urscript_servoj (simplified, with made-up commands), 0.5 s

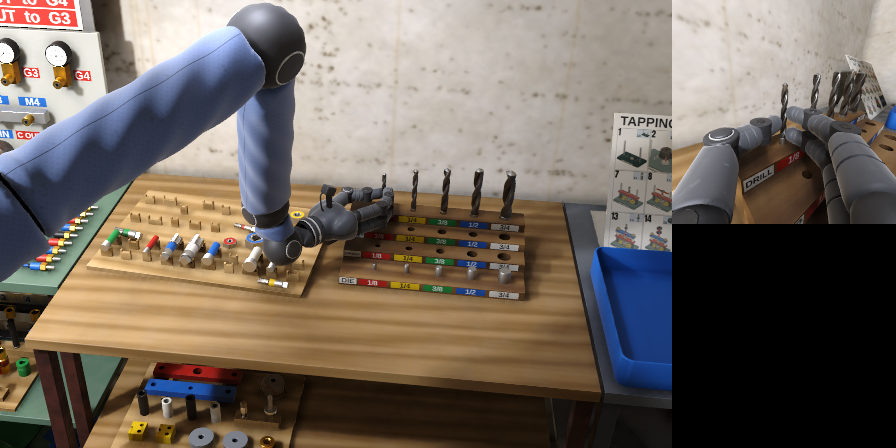R joints -1 110 -66 98 -36 -79 -75, 237 -1175 104, 2 -100 3, -100 -2 -2, 4, tips 0 -14 176, 15 12 178, -15 12 177. Torso joints 663. Base. Camera -827 -118 967, 64 -56 -53, -66 -76 1
servoj([-0.0123, 1.9240, -1.1587, 1.7174, -0.6288, -1.3825, -1.3074])
rq_move(249)
set_thumb([0.000, -0.014, 0.176])
set_index([0.015, 0.012, 0.178])
set_middle([-0.015, 0.012, 0.177])
set_torso([0.663])
set_base([0.000, 0.000, 0.0000])

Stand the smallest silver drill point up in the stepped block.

rq_move(233)
set_thumb([0.000, -0.018, 0.177])
set_index([0.015, 0.017, 0.178])
set_middle([-0.015, 0.018, 0.178])
set_base([0.000, 0.000, -0.0002])
